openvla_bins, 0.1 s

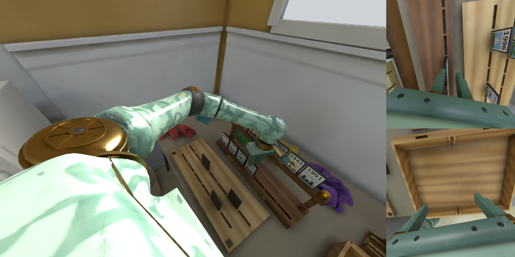R 450 437 153, 1 73 68, 61 54 -58, 110. L 268 149 592, 0 74 68, -98 14 -15, 26. Base. Camera 1406, 0 -73 -68

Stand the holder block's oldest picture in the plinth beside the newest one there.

128 128 128 128 128 128 254 123 131 122 128 154 152 60 128 128 128
